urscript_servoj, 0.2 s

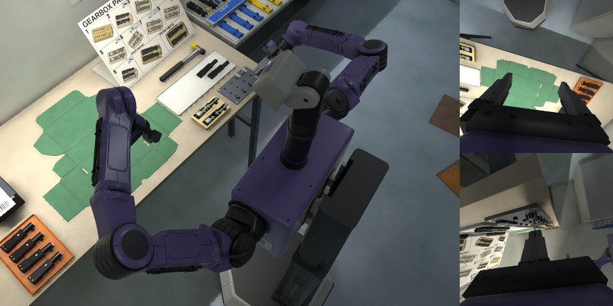R joints 114 99 45 89 -2 -85 -80, 420 -436 56, 29 84 -46, -94 33 0, 1. L joints 152 44 54 107 96 111 -166, 427 189 310, 0 0 -100, 0 100 0, 94. Torso joints 688. Base. Camera -108 499 1260, 29 -41 -86, -82 -57 0
servoj([1.9967, 1.7362, 0.7884, 1.5517, -0.0417, -1.4753, -1.3935]) # right
rq_move(253) # right
servoj([2.6462, 0.7613, 0.9373, 1.8661, 1.6796, 1.9299, -2.9043]) # left
rq_move(0) # left
set_torso([0.688])
set_base([0.000, 0.000, 0.0000])

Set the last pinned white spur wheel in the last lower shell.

servoj([2.0264, 1.5473, 0.8762, 1.6668, -0.2274, -1.5897, -1.2481]) # right
rq_move(248) # right
servoj([2.6445, 0.7622, 0.9356, 1.8642, 1.6788, 1.9290, -2.9069]) # left
set_base([0.000, 0.000, -0.0004])
